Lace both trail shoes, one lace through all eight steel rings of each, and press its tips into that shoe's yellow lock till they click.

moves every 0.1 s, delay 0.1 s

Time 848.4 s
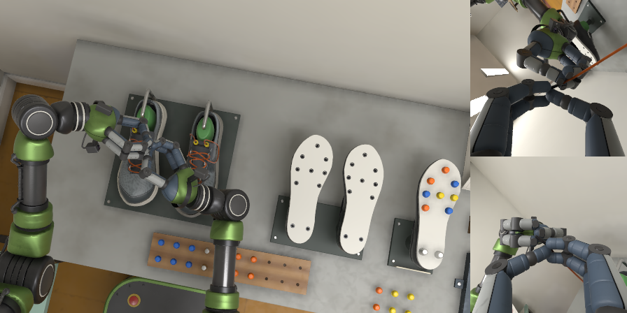C582 R453772295438474574547563562000t500495629i512505631m488503630e491790178 L457766294590516458520569570000t500507629i512493631m488494630e390776225

Lt500503500
hold
hold
hold
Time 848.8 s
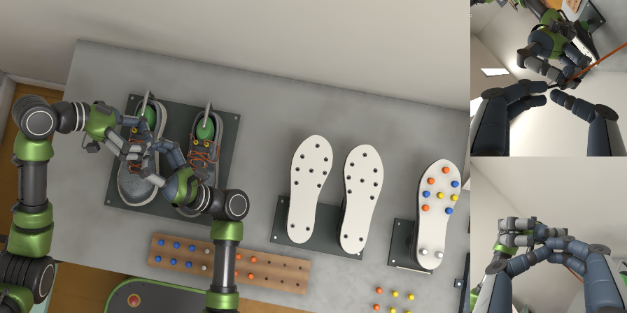C582 R453772295438474574547563562000t500496629i512505631m488503630e491790178 L457766294590516458520569570003t500511629i512490630m488491631e390776225

hold
R502501496501501498500 L494498502
R507504491502503495500 L484497506499500500500
R510507490505507488500 L475498511494497499500
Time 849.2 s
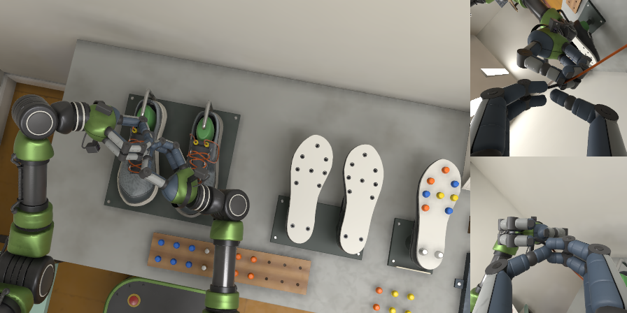C582 R454773295438474574548562562000t500496629i512505631m488503630e491790177 L456766294589516458520569569003t500511629i512490630m488490631e389776226

R509510493508512480500 L470502512486492497500
R506510497510516473500 L470507512479487495500
R504511499511518470500 L472510510475484494500
R503511501512518469500 L475510509473483494500
